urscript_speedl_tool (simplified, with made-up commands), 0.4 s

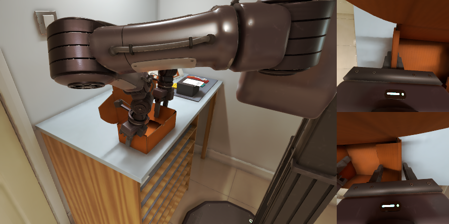R -19 450 749, -13 98 -13, 49 18 85, 56. L -133 489 586, -29 94 16, 51 1 86, 9. Base. Camera 513, 2 51 86, 100 -4 0

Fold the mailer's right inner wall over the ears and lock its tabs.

right: speedl(in_tool([0.025, 0.017, 0.023, -0.35, 0.56, -0.06]), a=5)
right: rq_move(125)
left: speedl(in_tool([0.000, 0.000, 0.000, 0.00, 0.00, 0.00]), a=5)
left: rq_move(240)
set_base([0.000, 0.000, 0.000])
